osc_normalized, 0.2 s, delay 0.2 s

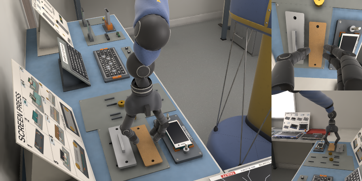R 876 203 44, 0 -1 -100, -97 23 0, 40, tips 0 -32 177, 15 31 178, -15 31 178. Camera 1212 802 703, -38 -73 -57, -86 50 -7

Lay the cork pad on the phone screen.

[0.001, -0.004, -0.027, 0.000, 0.000, 0.000, 0.47, 0.000, 0.000, 0.000, 0.000, 0.000, 0.000, 0.000, 0.000, 0.000]
